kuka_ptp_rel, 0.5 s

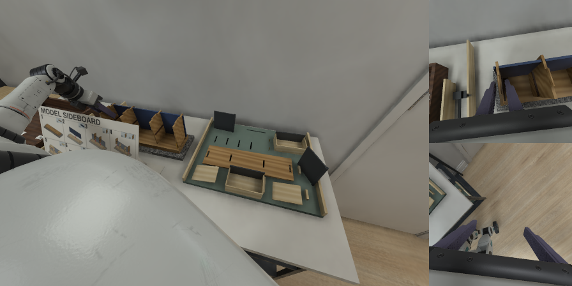R joints 120 80 -90 117 -71 114 -114, 330 -380 1121, 0 0 -100, -42 -91 0, 128. L joints 131 113 -112 57 -99 70 -28, 242 845 936, 42 22 -88, 47 -88 0, 24. Torso joints 393. Base. Head 43 45. Camera 129 55 1364, 52 48 -71, 68 -73 0

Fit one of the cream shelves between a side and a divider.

R: PTP_REL {A1 0.06, A2 -0.02, A3 0.04, A4 -0.09, A5 0.05, A6 0.09, A7 -0.03}
L: PTP_REL {A1 -1.53, A2 -0.60, A3 4.37, A4 0.99, A5 -1.32, A6 3.01, A7 1.00}
L: GRIP(24.4)
